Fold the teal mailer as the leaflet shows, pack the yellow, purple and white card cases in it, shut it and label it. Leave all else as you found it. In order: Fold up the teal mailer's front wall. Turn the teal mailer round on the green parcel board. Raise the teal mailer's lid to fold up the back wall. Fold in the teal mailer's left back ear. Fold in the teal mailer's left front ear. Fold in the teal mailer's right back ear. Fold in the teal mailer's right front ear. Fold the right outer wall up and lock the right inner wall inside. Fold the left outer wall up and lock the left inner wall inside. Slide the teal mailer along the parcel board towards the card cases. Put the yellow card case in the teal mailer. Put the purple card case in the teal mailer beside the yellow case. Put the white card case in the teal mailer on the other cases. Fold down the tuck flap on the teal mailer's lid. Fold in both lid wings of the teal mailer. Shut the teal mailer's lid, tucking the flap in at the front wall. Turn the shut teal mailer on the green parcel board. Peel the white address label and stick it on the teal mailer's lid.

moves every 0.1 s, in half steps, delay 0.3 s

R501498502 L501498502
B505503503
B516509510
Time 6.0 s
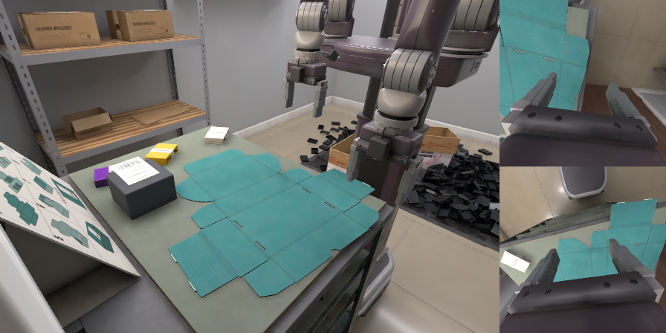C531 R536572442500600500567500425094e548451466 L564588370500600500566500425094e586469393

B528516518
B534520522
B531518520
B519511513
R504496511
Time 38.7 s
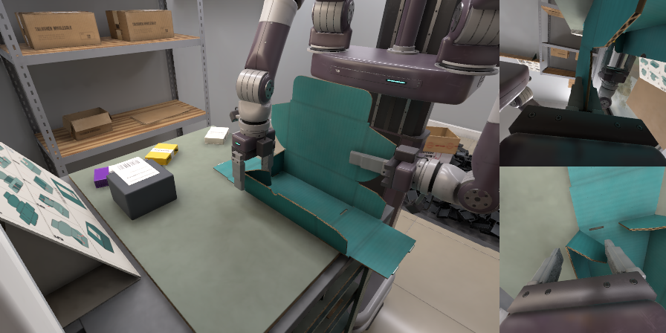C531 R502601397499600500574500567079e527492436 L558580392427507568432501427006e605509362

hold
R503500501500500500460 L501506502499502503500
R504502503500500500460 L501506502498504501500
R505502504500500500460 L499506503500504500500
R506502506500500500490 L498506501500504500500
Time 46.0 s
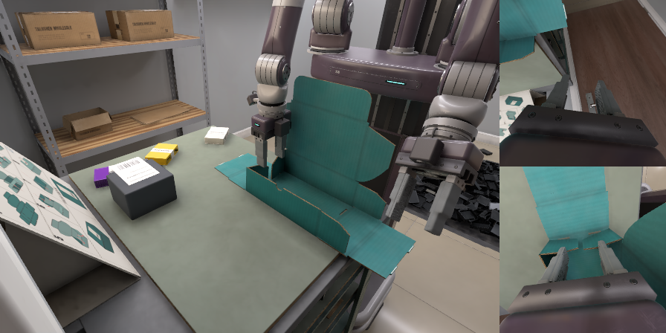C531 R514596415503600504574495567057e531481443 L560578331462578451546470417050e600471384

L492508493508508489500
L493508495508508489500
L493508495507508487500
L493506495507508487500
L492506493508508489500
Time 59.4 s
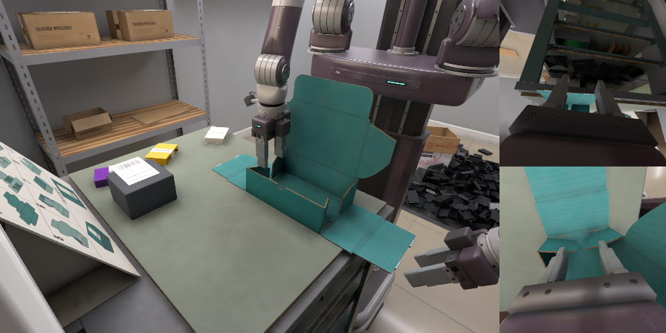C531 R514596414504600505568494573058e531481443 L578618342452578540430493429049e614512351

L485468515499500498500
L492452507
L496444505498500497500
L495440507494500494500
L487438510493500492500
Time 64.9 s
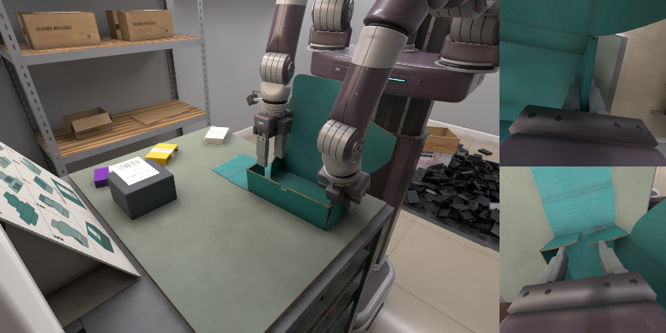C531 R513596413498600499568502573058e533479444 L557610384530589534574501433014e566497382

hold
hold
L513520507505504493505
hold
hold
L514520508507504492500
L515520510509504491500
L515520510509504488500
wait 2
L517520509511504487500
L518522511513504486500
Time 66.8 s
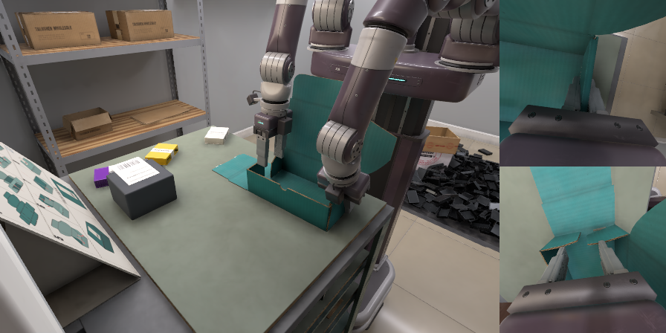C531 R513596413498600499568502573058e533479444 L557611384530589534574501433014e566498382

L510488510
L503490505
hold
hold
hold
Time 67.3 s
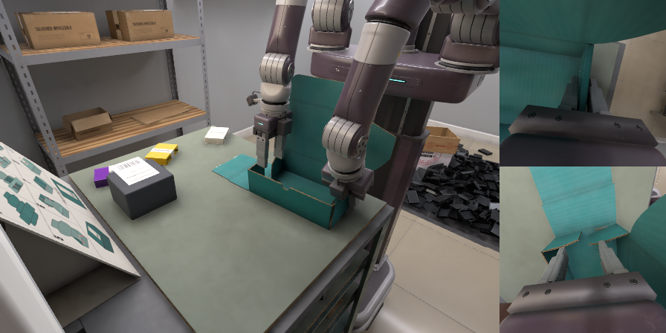C531 R513596413498600499568502573058e533479444 L559610386529590533574500433021e566495383

hold
hold
L504498503
L505498504
hold
hold
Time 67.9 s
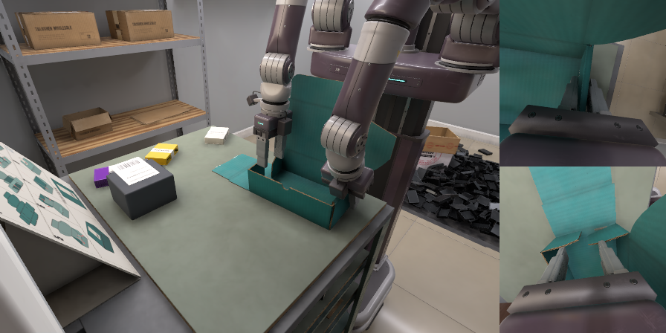C531 R513596413498600499568502573058e533479444 L559609386530589534574500433021e566495383

hold
L500502500500500500479
hold
L503502501
hold
hold
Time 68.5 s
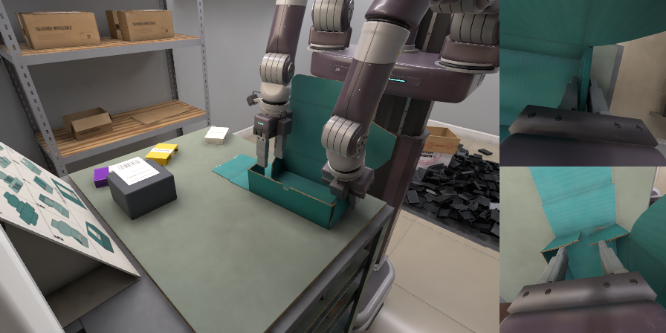C531 R513596413498600499568502573058e533479444 L559609386530589534574500433021e566495383

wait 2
L504508503498500501505
L503514501
L504520503500500500500
L505522504503502498500
L506524503504502495505
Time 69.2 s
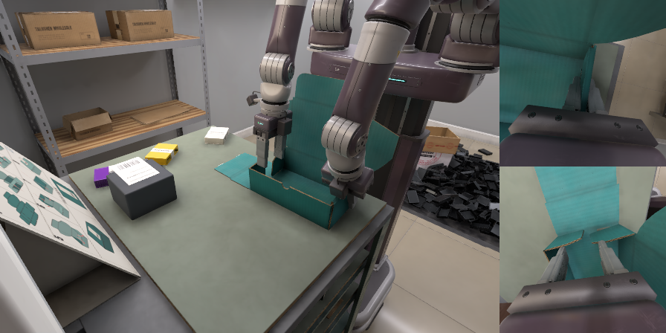C531 R513596413498600499568502573058e533479444 L559609386530589534574500433013e566495383

L506524503504502495500
L507524505
L507522505
L507522505
hold
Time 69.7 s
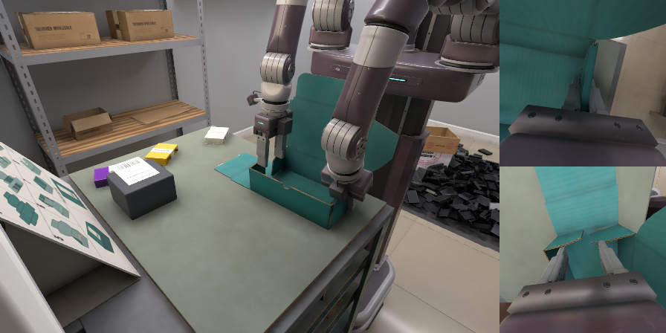C531 R514596413498600499568503573058e533479444 L559611386530590533575500433014e566496382

hold
hold
L508520507509500492505
hold
R498498501499498498492 L507518505508500493490
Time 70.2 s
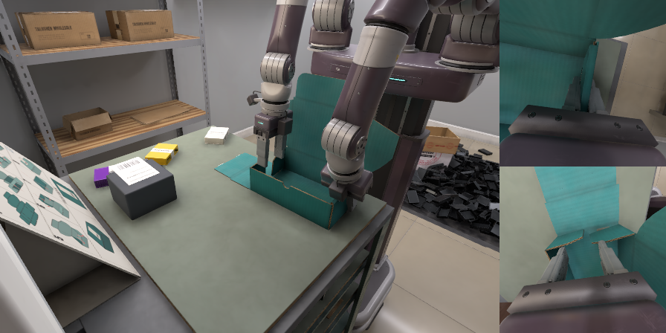C531 R514596413498600498568503573058e533479444 L559611386529590532574500433014e566496383

R490488510499496494500 L505508504504500495500
R473478522496494489500 L502500503502500499500
R452476536490496483500 L502498503503500501500
R436480550483498478500 L503498501505500504500
R428488556480500477500 L504498503507500508500
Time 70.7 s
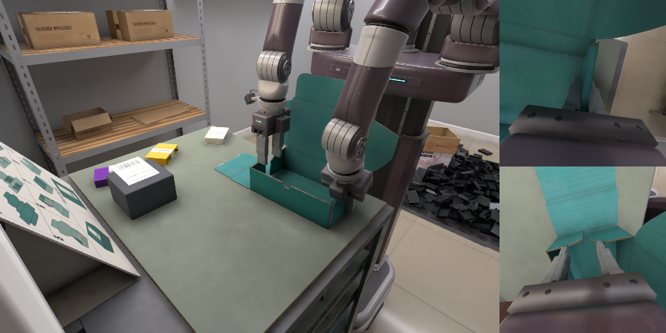C531 R512595415501600498566501575050e532479445 L559611386529590532575500433013e566496383

R426492555481500479500 L504498503509500509500
R427494554482498480500 L503498501510500510500
R429496553483498482500 L502498499511500512500
R434500553483500482500 L503498498511498512500
R441508549486500483500 L503498498508498509500
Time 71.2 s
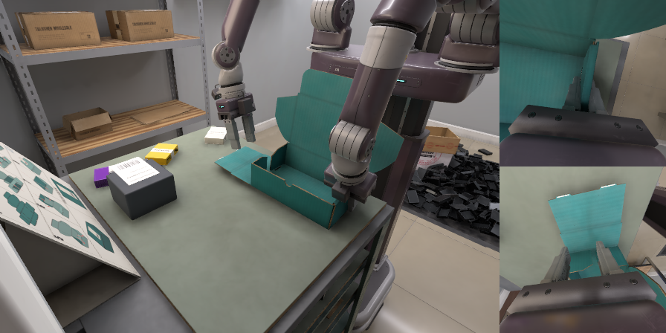C531 R494591428521596482566500575050e516479460 L559611386524590537574508433013e567495381

R455526539487500485500 L503498501506500506500
R471540526488500486500e445558520 Le503504498
R490548510490500490500e454552508 L503500501
R506546499493500492500e471544498 Le501504502
R522532486e491528489
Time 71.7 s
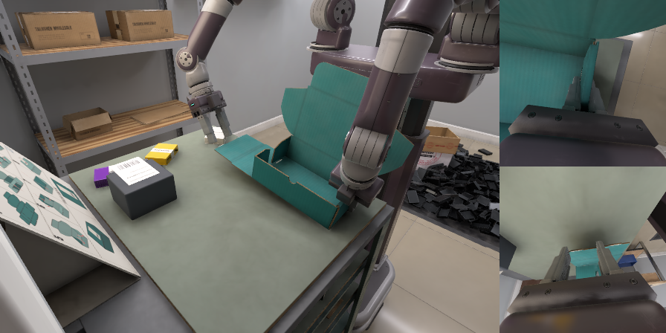C531 R478594441537587468565500576050e501490473 L559611386517588544573519434013e570495377

R529514479e505506484
R524494482 L503498501499500498500
R515482489501500502500 L503500501496500497500
R509480495502500503500 L501500502494500494500
R505486497 L499498503492500491500
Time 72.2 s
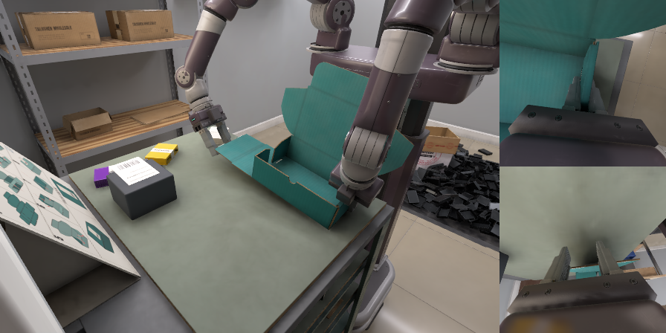C531 R480602438541584465565500576050e495499472 L559611386517588544573518435013e571496377

R507492496 L499500503491500489500
R511492491502502499500 L498500501490502490500
R521474477503506496500 L501500502491502489500
R531458462505512493500 L501500502492502491500
R537454463515532485500 L504500503494502494500
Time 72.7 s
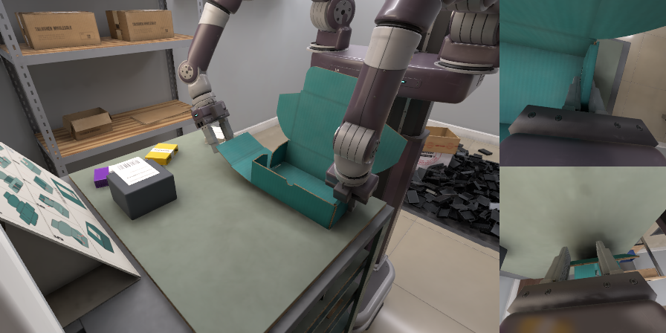C531 R482599437540585465565500576050e497494471 L559611386523590537575508434013e569495380

R536460471523552476500 L504500503498502497500
R529470479527562471500
R524478482529562470500
R524484482529560470500
R526486481529562470500
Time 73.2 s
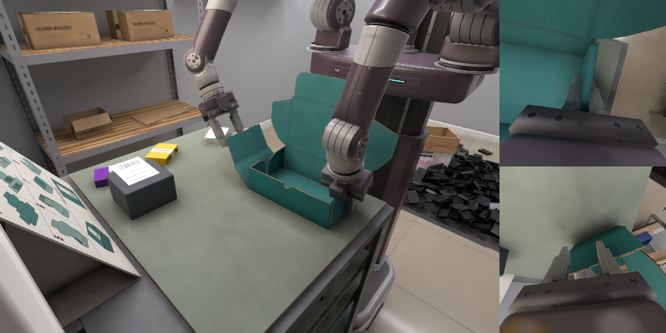C531 R490590429541584464583481552050e502486466 L559611386528590533575500434013e566496383

R528486480530562472500
R528488477530560472500
R527490474529562470500
R529494470527558471500
R533498465523546476500
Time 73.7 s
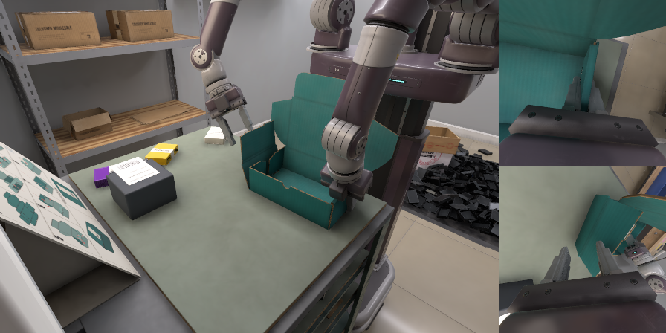C531 R495586424543583463588453498050e504481463 L559611386528590532575500434013e566496383

R538506461516532484500
R538522458508518493500
R538538461505506502500
R528548473511500512500
R520554487521498525500
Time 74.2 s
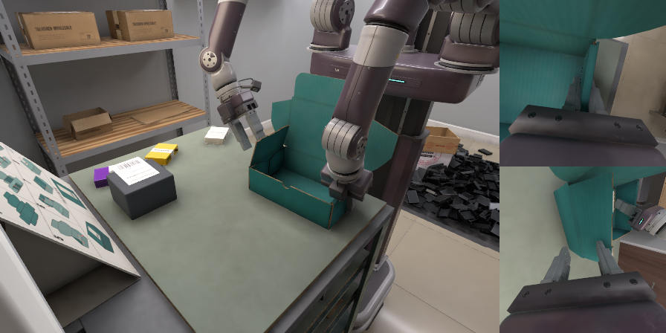C531 R504586414544581462562442448050e508480457 L559611386528590532575500434013e566496383

R518546499537498537500
R518534508549498542500 L503498501
R521530518554496534500
R524534530556494522500
R529536548556492505500
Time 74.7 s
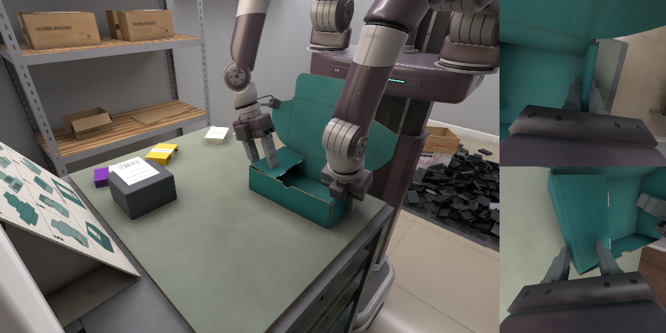C531 R510598409531592477569461439050e515484445 L559611386528590532575500434013e566496383

R530532557549492493500
R518518540531496494500
hold
hold
hold
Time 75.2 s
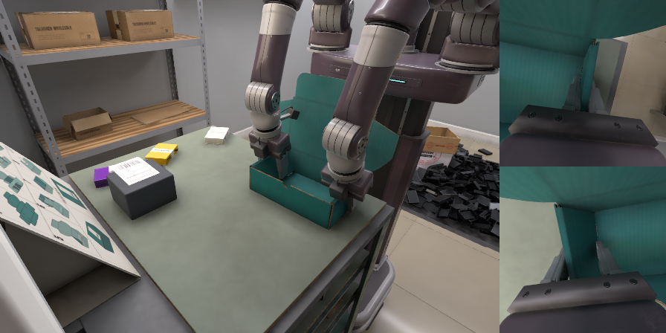C531 R517606417518595524576502436050e524491431 L559611386528590532574500433013e566496383

R511502519503502489460
R518504531506504483460
R513504532506502485460
R510508526509500491490
R508510523511498496490
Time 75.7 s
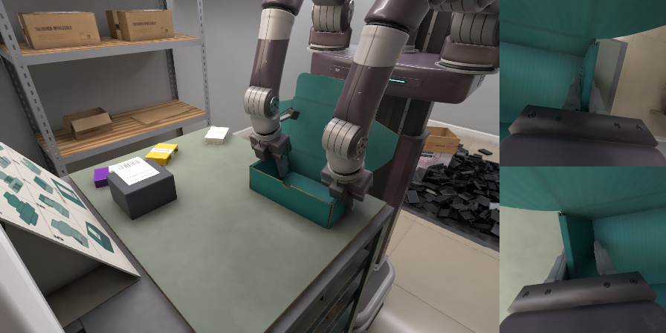C531 R518607421523593530576502435032e523493430 L559611386529591531574500433013e566496383

R508510518511498499490
R507512517508498498490
R507512517507498501491
R508512514505496502492
R508512514504496500492
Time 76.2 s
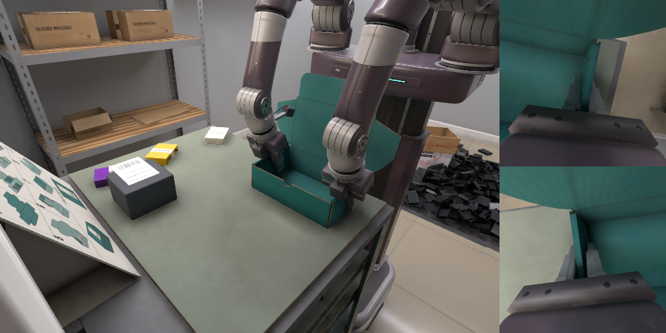C531 R519607424530590531575498434017e520494432 L559611386529591530573500431013e566495384

R508512514504498500492
hold
hold
R509510511498502492500
R510510510492506486500
R510510510496502493500
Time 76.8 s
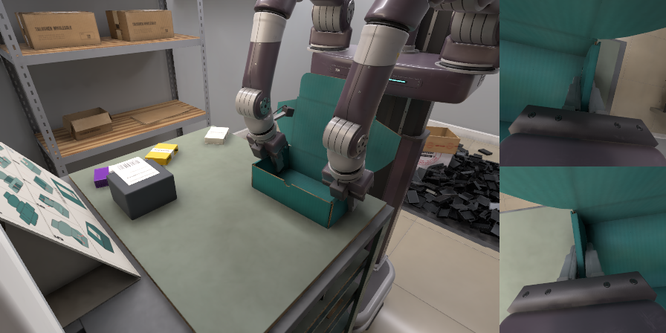C531 R519607424530590532575499433015e520494432 L559611386529591530573500432013e566495384

R509510511503496501500
R508510514507492505500
R508510514509490509500
R507510512507492505500
hold
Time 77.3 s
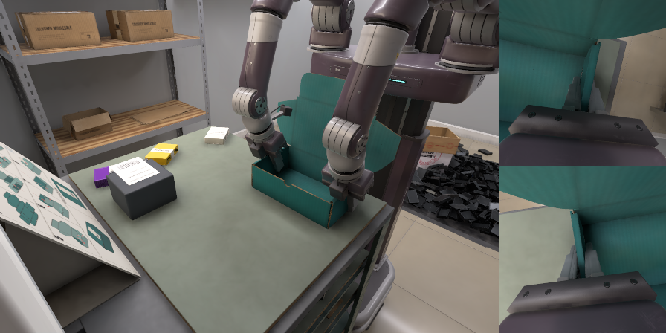C531 R519607424533590529573495432014e519494433 L559611386529591530573500431013e566495384

hold
hold
R509516511503496501505
R509522511502496499500
R509524511503496496500
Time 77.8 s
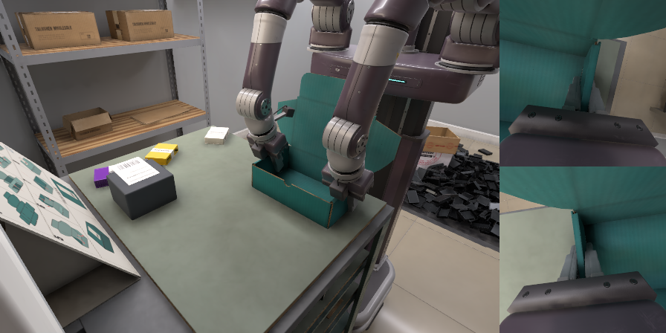C531 R519607424529590533575500434014e520495432 L559611386529591530573500431013e566495384

R509524511505496497505
R509524511506496499500
R508522509505496497500
R509522511
R509522511507496496505
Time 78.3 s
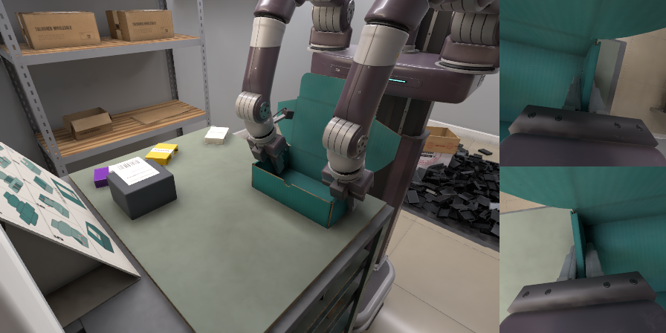C531 R519609425531589533575499434015e520497431 L559611386529591531573500432013e566495383

hold
hold
R509520511509496495505
hold
hold
R510520513510496494500
R510520513512496493500
hold
R510520513511496491500
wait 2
R511520515515498489500
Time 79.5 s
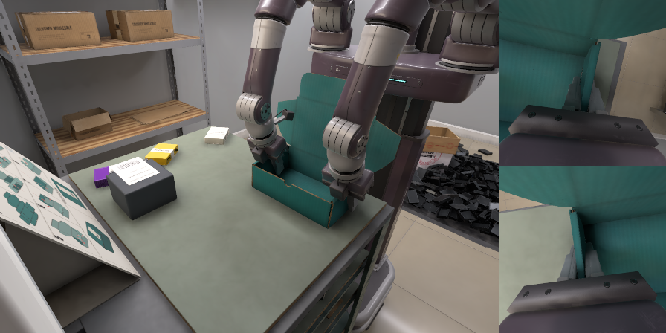C531 R519610425530590533575499434014e520497431 L560611386529591531573500432013e566496383

R512520514516498488500
hold
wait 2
R509516511509496495510
R507510508502496499506
R507498508502498499500
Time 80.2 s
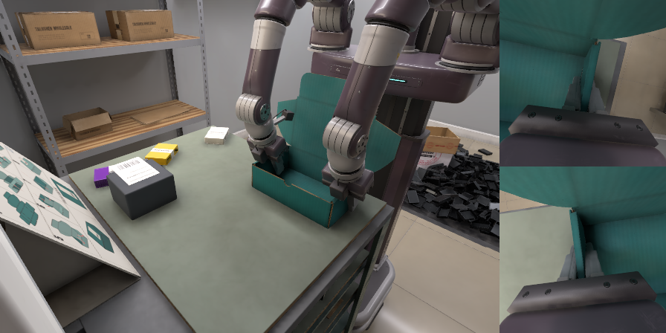C531 R519610425531589534575499434014e519498431 L560611386529591531573500432013e566496383

R508488509
R507488508507498496500
R502490503
hold
hold
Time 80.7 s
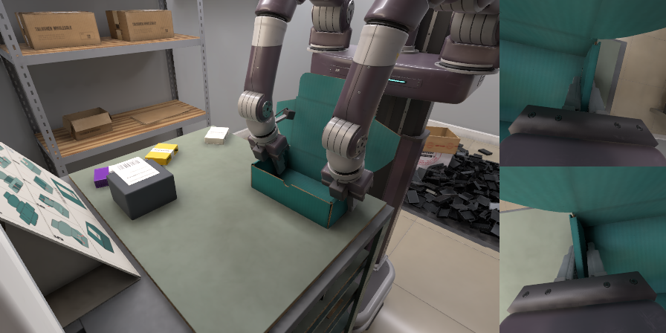C531 R520609425529590532575499434020e520496432 L559611386529590532574500433013e566496383

R503498501
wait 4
R502498503
hold
hold
hold
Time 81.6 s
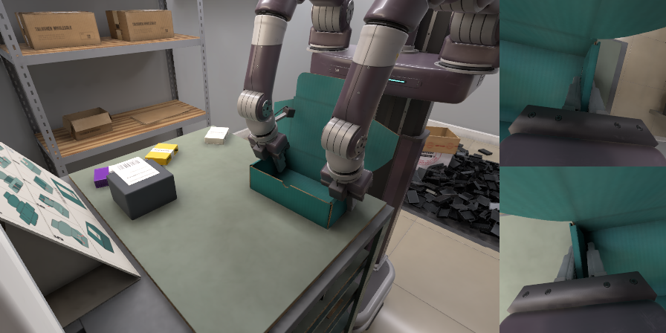C531 R520608425530589534576500435020e520495431 L559611386529590532574500433013e566496383

R503502501500500500479
R503504501
R503502501
hold
hold
hold
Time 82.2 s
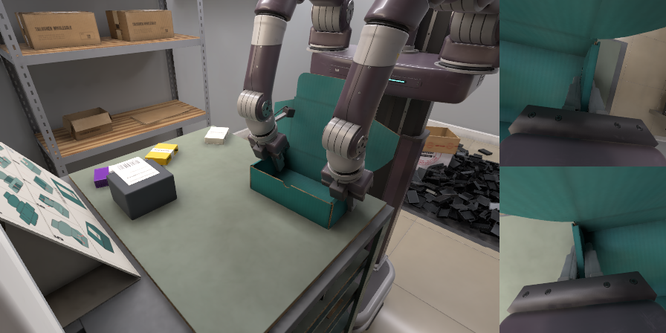C531 R520608426530589534575500434013e520495432 L559611386528591532574500433013e566495383

hold
R503508501500498500505
R503514501
R503518501
R504522503503498498500
R504524503504498495505
R505524504
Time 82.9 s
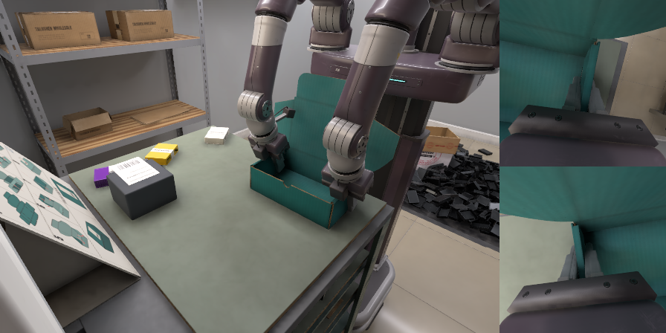C531 R520608426530589534575500434013e520496432 L559611386528591531574500433013e566495383

R505522504
R506522506506498494500
hold
hold
hold
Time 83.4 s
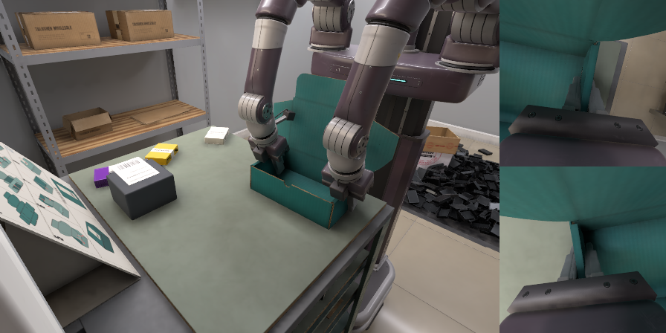C531 R520610426529590533575500434014e520497431 L559611386528591531574500433013e566496383

R506520506509498492505
R506518506509498492540
R505514504506498494540
R504504503503500496540
R496484493498500501528
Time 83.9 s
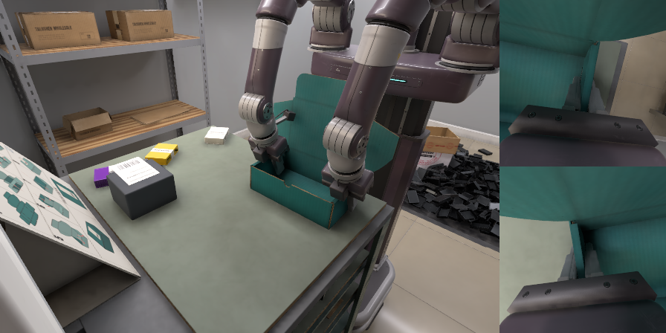C531 R520610425528590533575500434013e520497431 L559611386528591531574500433013e566496383

R484460479492498507500
R472440467485498513500
R468432463482500517500
R464428461480500518500
R464428461479498519500
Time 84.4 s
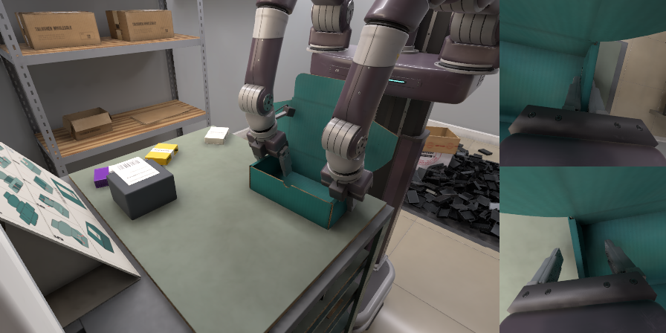C531 R517605422524594526576500434080e521492432 L559611386529590532575500433013e566496383

R474448471485498513500
R490478487494500506500
hold
R501500502
hold
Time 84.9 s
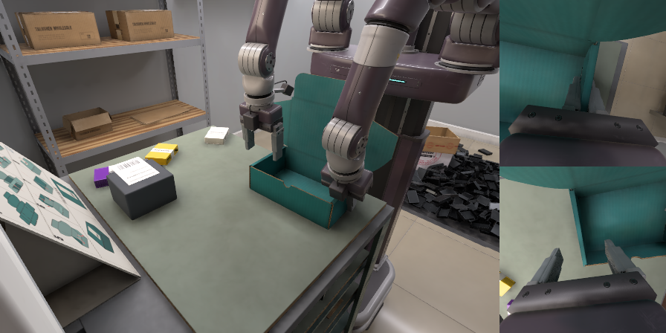C531 R508589413509599511576500435080e525475438 L559611386528590532575500434013e566496383

B500495501
B499483504
B499469508
B498456512
B498446514
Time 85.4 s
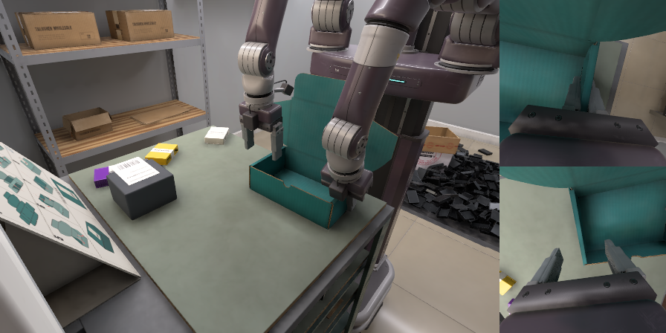C531 R508589413509599511576501435080e524475439 L558611386528590532575500434013e566495384

B498441515
B498441515
B498445514
B499453513
B499464510
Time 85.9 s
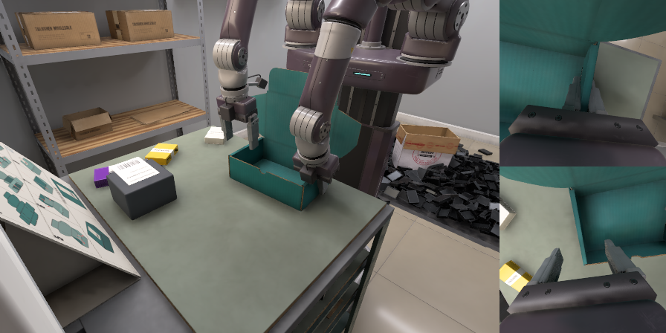C531 R494589427509599511579500438080e509475453 L545611402527590533577500437013e553496399

B499478506
hold
hold
hold
hold
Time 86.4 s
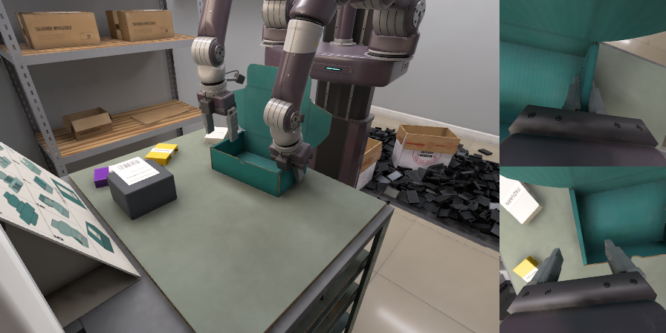C531 R479590439509599511581500442080e495475465 L532611416526590534580500440013e541496413

hold
hold
hold
hold
hold
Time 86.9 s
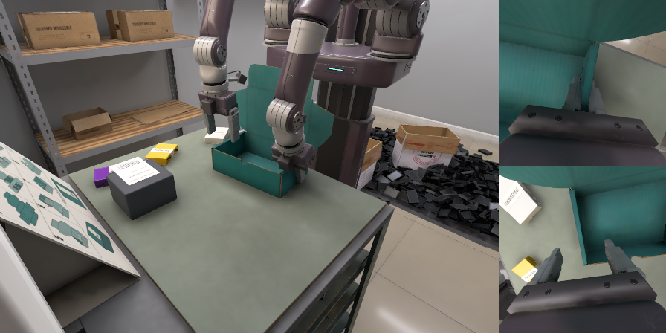C531 R480589438508599512581500442080e495475465 L533611415526590534580500440013e541496413

R453480506497488502500 L503498501500500500523
R400468510492474502500 L499492498498500501500
R373484511490466503500 L487464480487498510500
R370512513490464506500 L475432459474498519500
R370532513490462506500 L472412447467498523500
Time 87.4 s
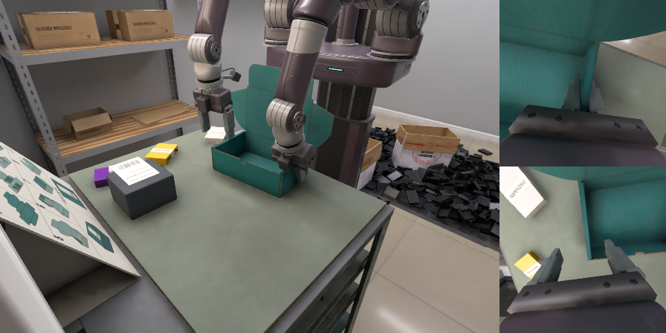C531 R473587438507599510585500447080e493474466 L533611415525591534580500440030e540495413

R379544513490462506500 L480408447471494521500
R397550509490470506500 L505410463487476514500
R418552509492478507500 L528414480507454505500
R450538505496488505500 L537422493520434503500
R478520501 L539430504525424504500
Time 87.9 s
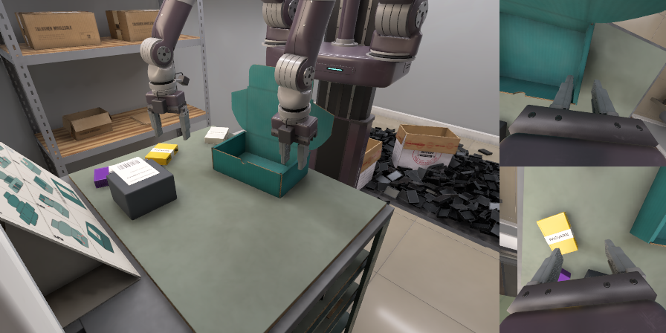C531 R440593442502600502597498477080e475484473 L527592404508599514583501444036e547475417

R494506501499498503500 L539432512528418505500
L540432519528418505500
L539434524527418503500
R501500502 L539438529527418503500
L538446539528418505500
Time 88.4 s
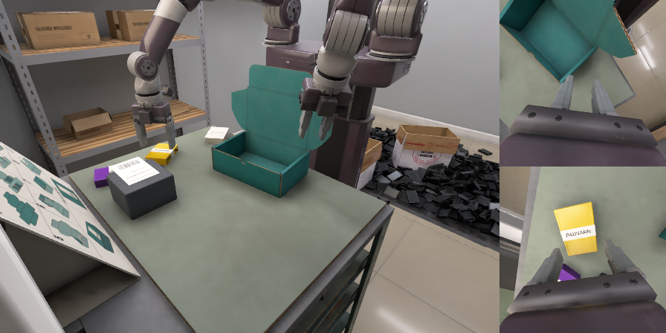C531 R430600443500600500599500485080e469495474 L536572403489594531599510507036e564460416

L538456547526422506500
L535474558521440504500
L530490561514462501500
L516498541
L504500516502496499500
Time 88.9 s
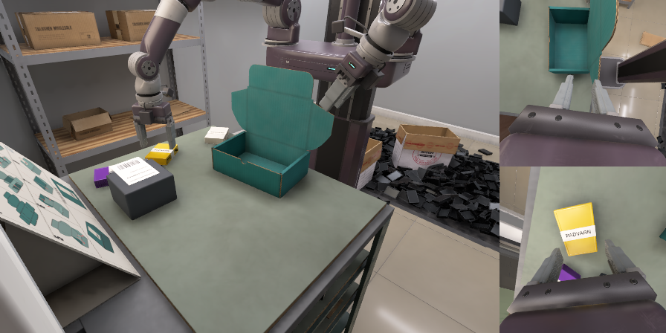C531 R430600443500600500599500485080e469495474 L547557413460586533568504573036e582447422

hold
hold
hold
hold
hold
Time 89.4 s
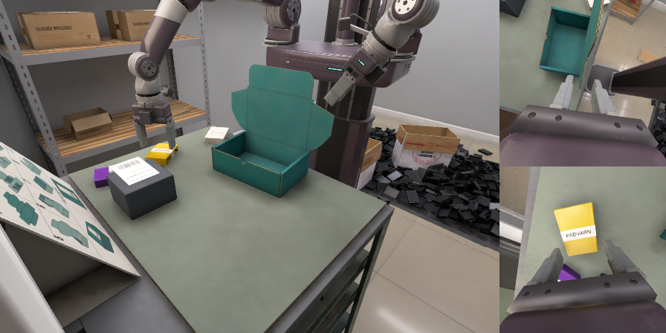C531 R430601443500600500599500485080e469495474 L550557419456584531559501581036e586445427

R498522505500500500512 L486520512503500505500e490524487
R496546509 L471542521506502510500
R497554506 L462550526506502510500
R498542501 L462548526506502510500
R502526503 L466546526506502510500
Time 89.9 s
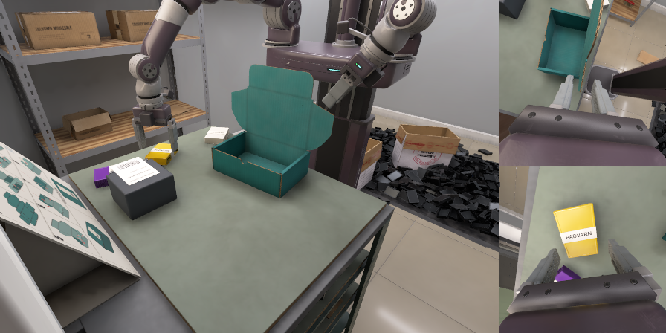C531 R430604443500600500599500485092e468497474 L548560421454583533559501581036e585446425

R504508503 L471544526505502509500
R504500503 L474540524
L478534522
L486520512
R500498500500498500500
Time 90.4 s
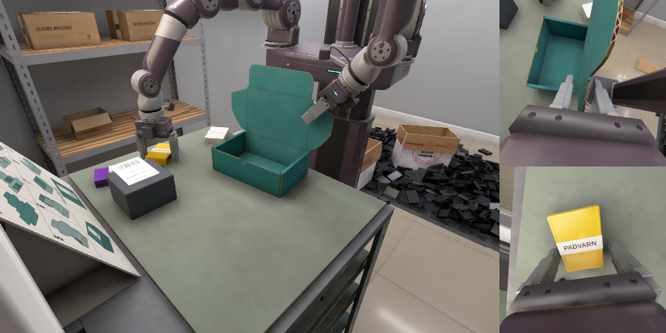C531 R430612444500600500599500485092e467505474 L538573428449577538561501579036e575459416

hold
hold
hold
hold
R501498502500500500472 L501498502500500500464
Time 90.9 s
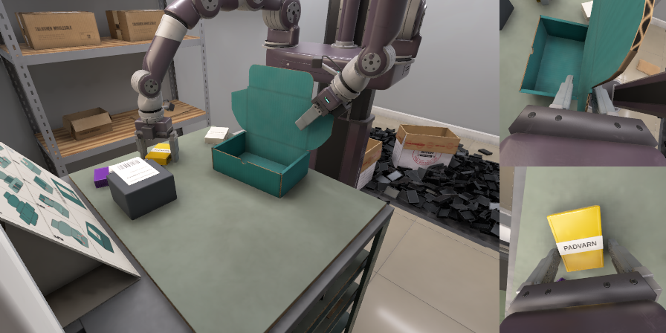C531 R429612444500600500599500486092e467505474 L536577430449577538561501579036e571464415

hold
hold
R503498501500500500494
hold
hold
hold
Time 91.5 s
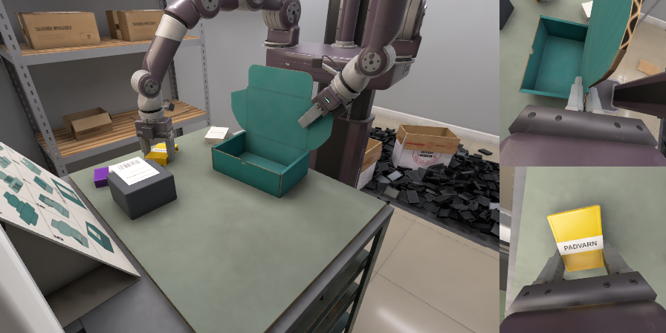C531 R429612444500600500599500486067e467505474 L536577430449577538561501579007e571464415

hold
R501484502 L504500503498500501500
R501462502 L505500504496500505500
R517436497500502500500 L506500506491500508500
R545418486500508500500 L509500511485500511500
R576420476500514500500 L510502513483500514500
R600438469502518499500 L512502514483500514500
